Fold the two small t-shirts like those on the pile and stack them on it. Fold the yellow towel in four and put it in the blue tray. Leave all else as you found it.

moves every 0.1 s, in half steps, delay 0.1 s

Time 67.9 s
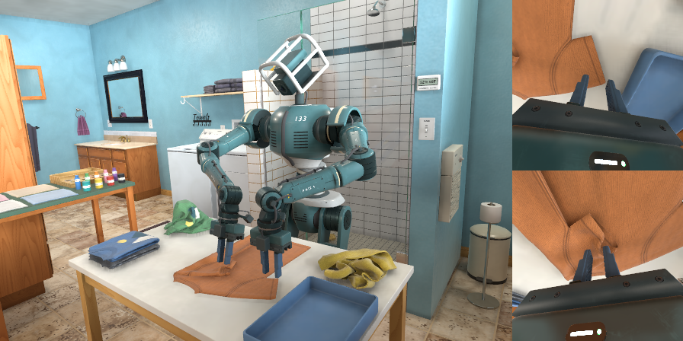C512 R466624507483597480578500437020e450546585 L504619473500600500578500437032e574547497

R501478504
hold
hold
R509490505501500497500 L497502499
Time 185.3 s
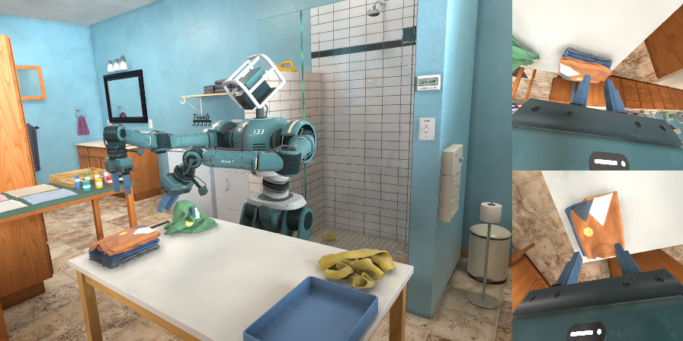C512 R372575557500600499578499438060e393537628 L417584527444581513457485411027e523547525

hold
hold
R513500516 L513502516500500494505
R529500534 L526504533500502489508
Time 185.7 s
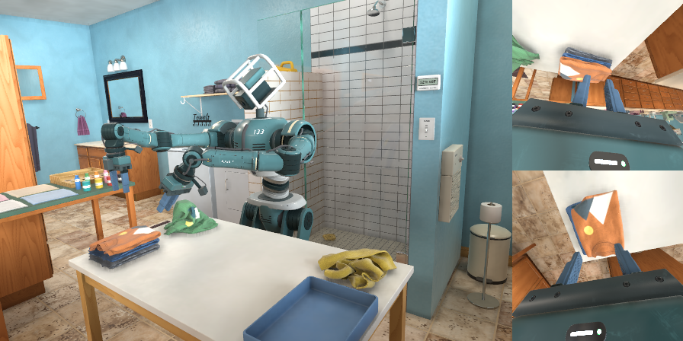C512 R372574557500600500578500438060e394536626 L417584527444581513457485411027e523547525

R536498546e466514559 L532502543499502487500
R540498551e468508560 L536504548499500487504
R546498555500500500500e470494564 L540506551501500487500
R550500560e473492562 L544508556501502487503
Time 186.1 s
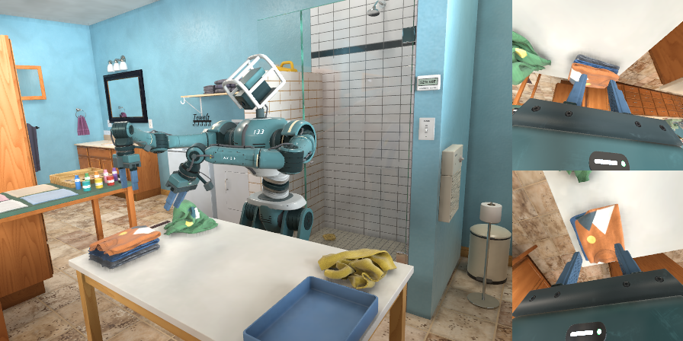C512 R379573565500600500578500438060e387539637 L423584535451586513456488411039e525546524

R553498563e478486563 L547506559501502487500
R554500565e482490561 L548506560498500486504
R555496566e486492555 L548504560498500486500
R553498567e489500552 L548508560501502487503
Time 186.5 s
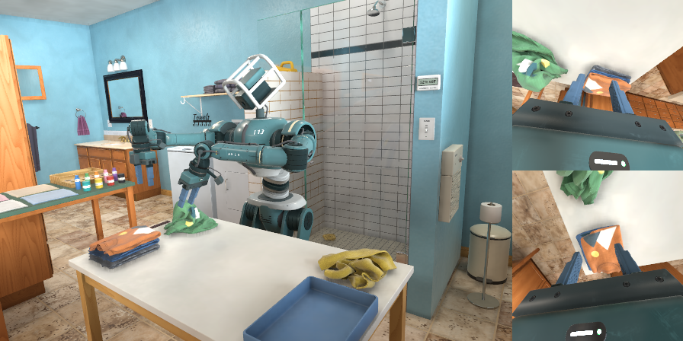C512 R390573578500600500578500438060e382536651 L433586548460591513454492411046e528543523

R551498563e490502551 L548508560501502487500
R553498563 L547506559501502487504
R552500561 L545506558499500487500
R549498558 L543506554499500487504e493484503
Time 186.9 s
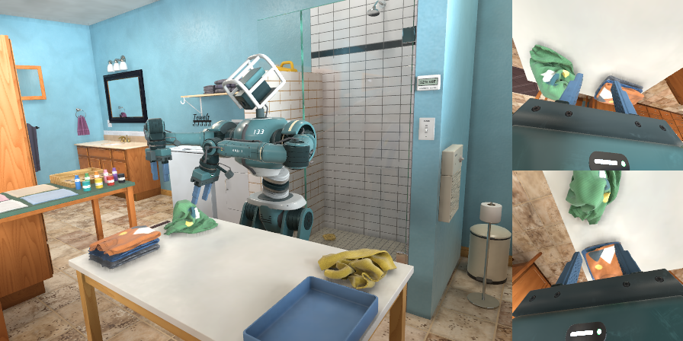C512 R401573592500600499578500438060e380537662 L443587561468594513453497412053e530542523

R542498552e498498533 L540506551501502487500
R538498547 L536504546500502485503
R536498542 L531502539501502487500
R529502536 L526504533499500487500
